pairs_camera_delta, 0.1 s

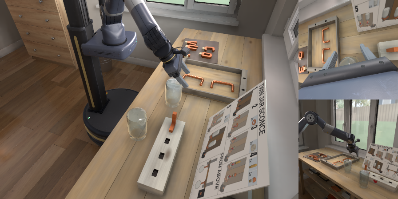R 159 -93 867, 61 58 54, -20 77 -61, 74. Base. Camera 695, -1 -75 -66

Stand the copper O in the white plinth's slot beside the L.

position x=+1 y=-1 z=+1 rotation rx=-0.1 ry=-0.1 rz=+0.1 | base forward=+9 left=+21 turn_left=+0.0
